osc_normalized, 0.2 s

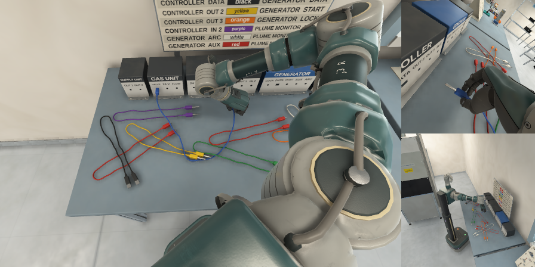R 375 -417 864, 8 -12 -99, -60 -80 5, 11, tips 15 30 125, 24 58 125, 6 54 126, -9 41 65, -21 39 59. Base. Head -37 60. Camera 105 -46 1441, 39 -30 -87, -61 -79 0

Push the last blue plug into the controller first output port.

[0.099, 0.097, 0.152, -0.008, 0.007, 0.015, 1.00, 0.006, 0.090, -0.023, -0.006, -0.055, -0.004, 0.001, -0.001, -0.010, -0.006, 0.000, -0.013, -0.001, 0.000, -0.013, 0.000, 0.000, 0.000, 0.000, 0.000]
